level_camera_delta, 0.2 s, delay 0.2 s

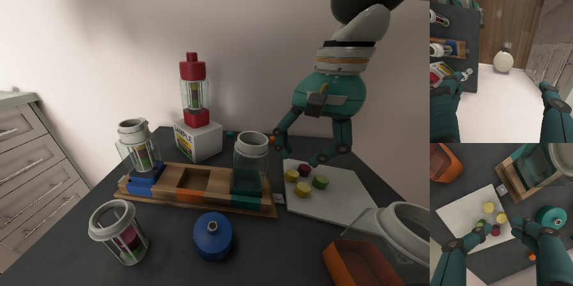R 169 173 224, -1 100 0, -78 -1 63, 32, tips 0 -25 146, 12 24 147, -12 24 147. L -399 -63 268, 0 100 1, -100 0 5, 126, tips 0 75 145, 12 -74 147, -12 -74 147. Base. Head 4 33. Camera 254, 0 55 84, 100 0 0

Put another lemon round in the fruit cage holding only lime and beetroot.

R503517502500498500501t500500500i500499500m500500500 L500500500 B500500500
